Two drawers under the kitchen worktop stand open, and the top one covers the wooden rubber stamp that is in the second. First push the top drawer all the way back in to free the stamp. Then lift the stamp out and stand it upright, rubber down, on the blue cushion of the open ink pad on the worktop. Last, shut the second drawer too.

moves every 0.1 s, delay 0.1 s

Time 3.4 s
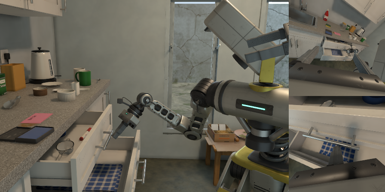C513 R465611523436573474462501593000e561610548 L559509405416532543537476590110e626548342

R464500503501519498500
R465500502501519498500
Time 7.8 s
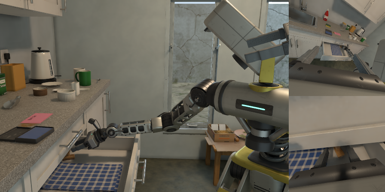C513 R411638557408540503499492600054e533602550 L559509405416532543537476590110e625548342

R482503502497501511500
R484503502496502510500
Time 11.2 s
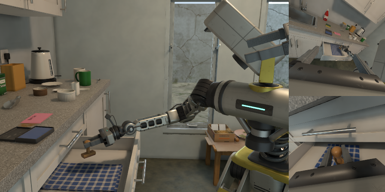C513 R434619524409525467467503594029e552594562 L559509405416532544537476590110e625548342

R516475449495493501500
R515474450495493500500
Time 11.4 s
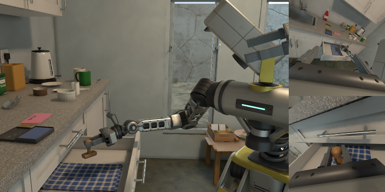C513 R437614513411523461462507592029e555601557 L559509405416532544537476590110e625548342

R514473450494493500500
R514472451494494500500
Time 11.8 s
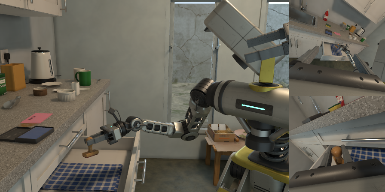C513 R443602492415519452454514587029e555611547 L559509405416532543537476590110e625548342

R508466455496494499500e475508483
R506464457496494500500e469505483
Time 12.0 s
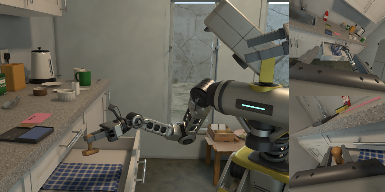C513 R445595482417518447450517585029e551614542 L559509405416532544537476590110e625548342

R501461459497493500500
R496459462498492501500
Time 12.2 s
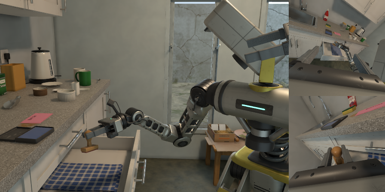C513 R446587473419517443446520582029e544615539 L559509405416532543537476590110e626548342

R490457467500491501500
R485456472501491502500
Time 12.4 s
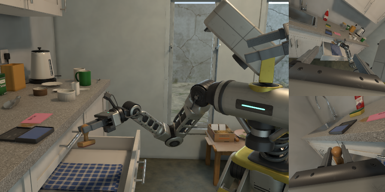C513 R445578465423515438441520578029e534614536 L559509405416532543537476590110e625548342

R478456477503490503500
R472458481504488503500
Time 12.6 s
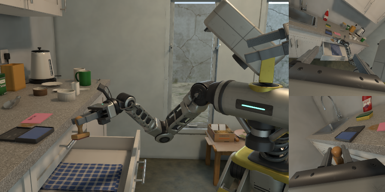C513 R441569459427515433436518574029e523608535 L559509405416532543537476590110e625548342

R466463485506487504500
R462469489507486505500
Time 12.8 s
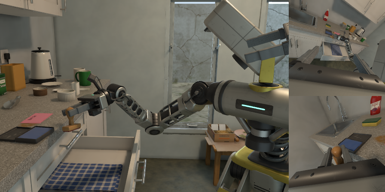C513 R434560455433517427429514569029e513599535 L559509405416532543537476590110e625548342

R460479491507488505500
R460488491506490505500
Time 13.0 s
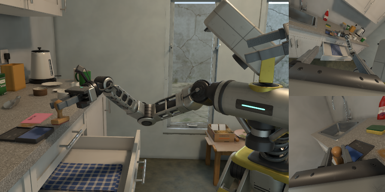C513 R426554453440519422422507562029e504588535 L559509405416532543537476590110e625548342

R465498489505492504500
R472506487503495502500
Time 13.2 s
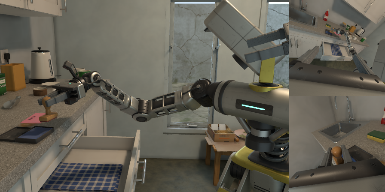C513 R418552451445521419418502557029e499582531 L559509405416532543537476590110e625548342

R482509488501498501500
R489507492
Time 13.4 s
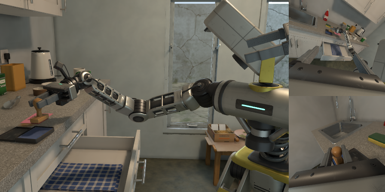C513 R413554448447522418416500554029e495580525 L559509405416532543537476590110e625548342

R495504496
hold
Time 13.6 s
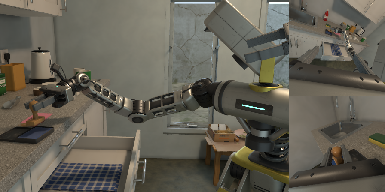C513 R411555447447521418416500554029e494581522 L559509405416532543537476590110e625548342

hold
R500500500
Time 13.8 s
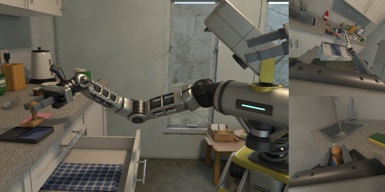C513 R411555446447521418416500554029e494581522 L559509405416532543537476590110e625548342

hold
R500502500
R499504500
R499508499
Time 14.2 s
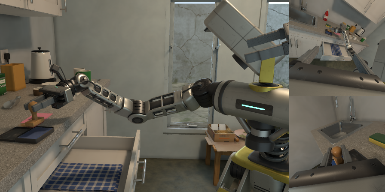C513 R411556446447521418416500554029e494581522 L559509405416532544537476590110e625548342

R500511499
R500511500
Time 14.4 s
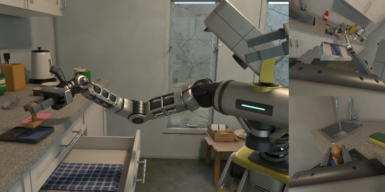C513 R411557446447521418416500554029e494582522 L559509405416532544537476590110e625548342

R500509500
R500507500
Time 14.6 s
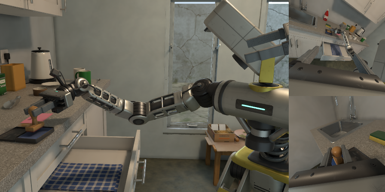C513 R411560446447521418416500554029e495583522 L559509405416532544537476590110e625548342

R500506500
R500504500
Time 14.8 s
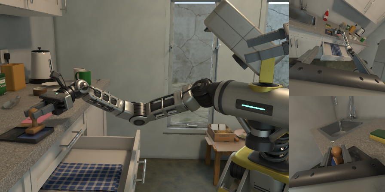C513 R411561446447521418416500554029e495583522 L559509405416532544537476590110e625548342

R500503499
hold
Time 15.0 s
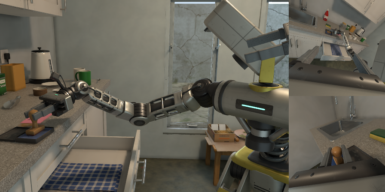C513 R411562446447521418416500554029e496584522 L559509405416532544537476590110e625548342

hold
R500502500500499499536
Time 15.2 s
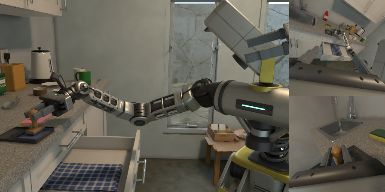C513 R411562446447521418416500554029e496584522 L559509405416532544537476590110e625548342

hold
R500500500500500500500
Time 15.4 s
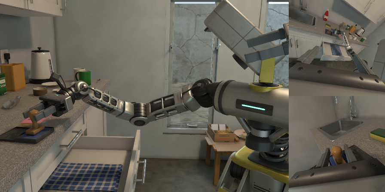C513 R411563446448522418416500554059e496584522 L559509405416532544537476590110e625548342

R500499500
R500500501
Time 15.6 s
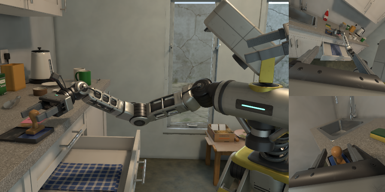C513 R411563446448522418416500554065e496584522 L559509405416532544537476590110e625548342

R502500504
R506498509
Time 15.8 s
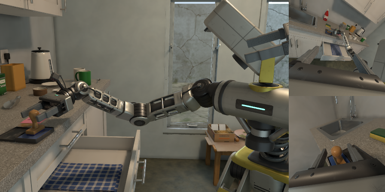C513 R411563446447522418416500554065e496584522 L559509405416532544537476590110e625548342

R511497517
R516498525e513504524
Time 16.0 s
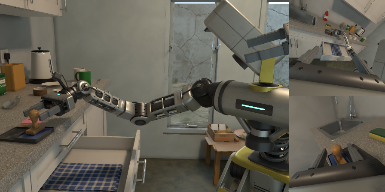C513 R412562449447521418416500554065e497584524 L559509405416532544537476590110e625548342

R521499531
R525503533501500499500
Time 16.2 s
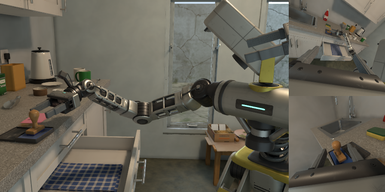C513 R416562455447521418416500554065e499585530 L559509405416532544537476590110e625548342

R530510531
R535518528502499498500e530521522
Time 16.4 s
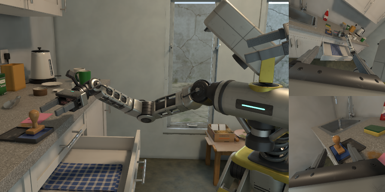C513 R422563462447522418416500554065e504585537 L559509405416532544537476590110e625548342

R538526525503498497500
R539529523503499497500
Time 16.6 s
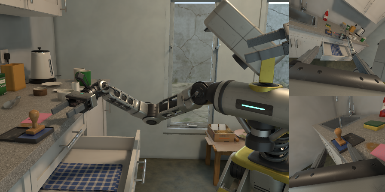C513 R430567468448524418416500554065e510589542 L559509405416532544537476590110e625548342

R540530523503499496500
R541531524504499496500
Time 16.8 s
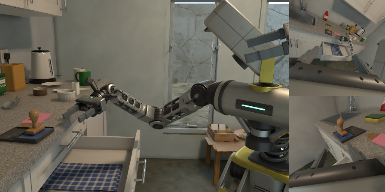C513 R438573472449527418415501553065e518596545 L559509405416532544537476590110e625548342

R541531524504499496500
R541530525505500496500
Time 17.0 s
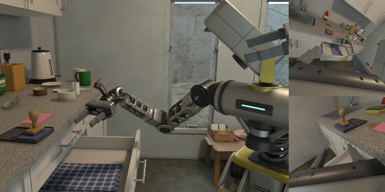C513 R447580478450531419415502553065e527601547 L559509405416532544537476590110e625548342

R541529526505500496500
R541528527505500495500
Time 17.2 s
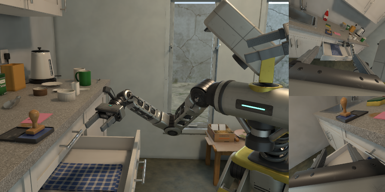C513 R456586483451535420415502553065e536605548 L559509405416532544537476590110e625548342

R541528527505500495500
R541528528506500495500
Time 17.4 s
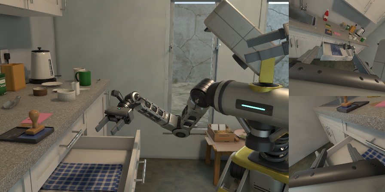C513 R464591489452539422416503554065e547608549 L559509405416532544537476590110e625548342

R540528529507500495500
R540528530507501495500
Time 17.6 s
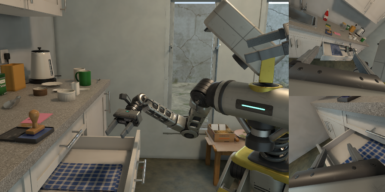C513 R473597495453544424416504554065e557609549 L559509405416532544537476590110e625548342

R540528530507501494500
R539529531508502494500
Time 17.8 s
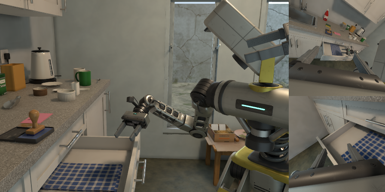C513 R482603501454550427417504555065e568609549 L559509405416532544537476590110e625548342

R538530531509502494500
R537532531509503493500
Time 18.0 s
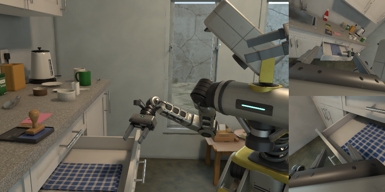C513 R490609507455556431418504557065e578607548 L559509405416532544537476590110e625548342

R536533530510503493500
R534535530511504493500e535493483
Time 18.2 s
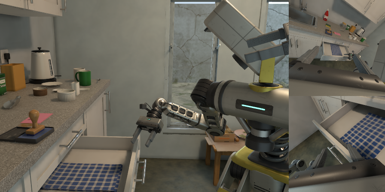C513 R498616514456563436419504559065e588605546 L559509405416532544537476590110e625548342

R532538529512505493500e528502475
R529540526512505492500e523501476
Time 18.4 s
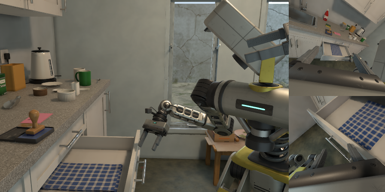C513 R505623520458570443422503562065e595603543 L559509405416532544537476590110e625548342

R525539523511505492500e519497483
R519535518510505493500
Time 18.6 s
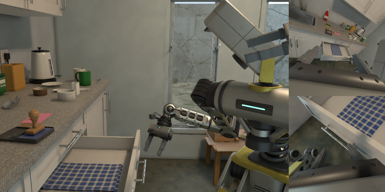C513 R511632526460577451424502565065e601604537 L559509405416532544537476590110e625548342

R513525512508504495500
R507515507505502497500
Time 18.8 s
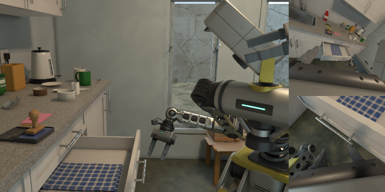C513 R514639529462582458427501568065e604603534 L559509405416532543537476590110e626548342

R503506503
hold
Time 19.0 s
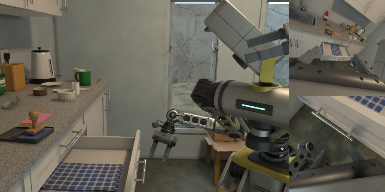C513 R516642530463584460427500569065e605603533 L559509405416532543537476590110e626548342

hold
hold
R497503500500500500460
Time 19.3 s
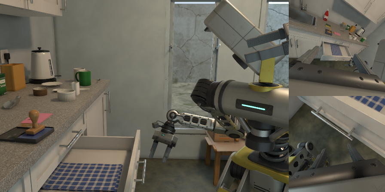C513 R516641530463584460427500569065e605602533 L559509405416532544537476590110e626548342

R493506500500500500460
R487509501500500500460
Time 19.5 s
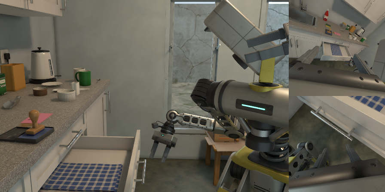C513 R515642530463584460427500569041e605603533 L559509405416532544537476590110e626548342

R483509501500500500473
R481507501
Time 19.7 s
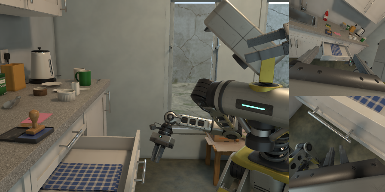C513 R512644531463584460427500569002e603604534 L559509405416532544537476590110e626548342

R479504501500501500500
R476502501500502501500
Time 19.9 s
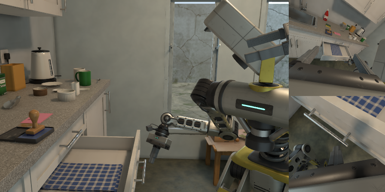C513 R508646531463584460427500569000e599606536 L559509405416532544537476590110e626548342

R471501501499504501500
R462501501499508502500
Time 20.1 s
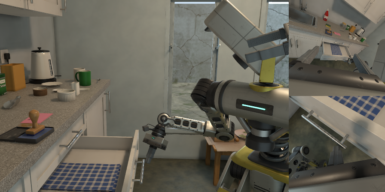C513 R501646531462584461429500570000e592608538 L559509405416532544537476590110e626548342

R457501501498511503500e469517498
R454502501498513504500
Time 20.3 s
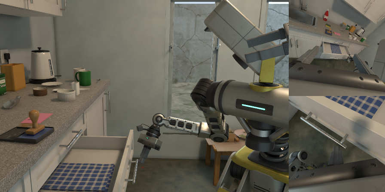C513 R495646531459583462433500574000e589610539 L559509405416532544537476590110e626548342

R451502501498515504500
R450502502498517504500
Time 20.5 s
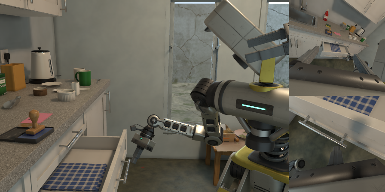C513 R485646532453581465440500580000e583613538 L559509405416532544537476590110e626548342

R449502502497518504500
R450501502497518505500
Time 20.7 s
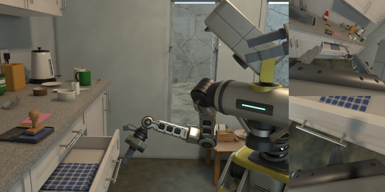C513 R475646532446579470451500587000e575616537 L559509405416532544537476590110e626548342

R451501502498517505500e465513482
R452501502499517505500
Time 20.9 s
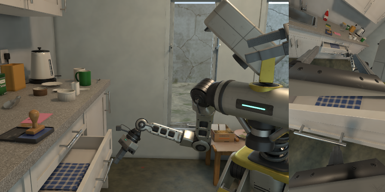C513 R464646532440576476463500593000e568619534 L559509405416532543537476590110e626548342

R453501502499517505500
R457501502499516504500
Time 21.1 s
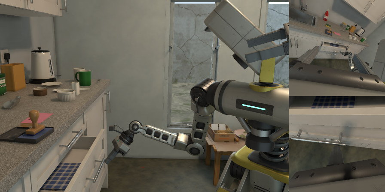C513 R454646533435574483475500597000e560622530 L559509405416532543537476590110e626548342

R461501502499514504500
R467501502499511503500
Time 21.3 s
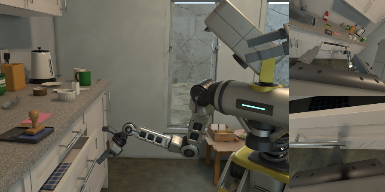C513 R445646533431572490486500599000e553623526 L559509405416532543537476590110e626548342

R472501502500508503500
R478500501500505502500
